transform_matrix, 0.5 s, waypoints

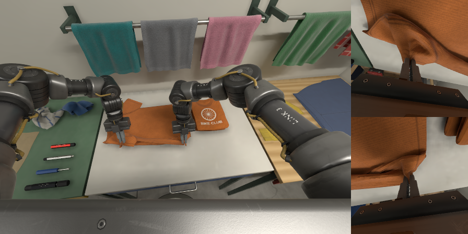R 445 -45 892, -38 -6 -92, 14 -99 0, 4. L 438 274 912, -46 -6 -89, 13 -99 0, 4. Base. Head 0 54. Camera 126 0 1557, 58 0 -81, 0 -100 0
right matrix: 0.914 0.140 -0.381 0.445 0.127 -0.990 -0.058 -0.045 -0.385 0.005 -0.923 0.892; gripper: 0.004
left matrix: 0.879 0.132 -0.458 0.438 0.119 -0.991 -0.056 0.274 -0.461 -0.005 -0.887 0.912; gripper: 0.004
base: 0.000 0.000 0.000
head: -0.001 0.950

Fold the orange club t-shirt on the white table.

right matrix: 0.974 0.139 -0.176 0.422 0.137 -0.990 -0.022 -0.045 -0.178 -0.002 -0.984 0.890; gripper: 0.001
left matrix: 0.968 0.131 -0.213 0.377 0.129 -0.991 -0.027 0.265 -0.215 -0.001 -0.977 0.916; gripper: 0.002
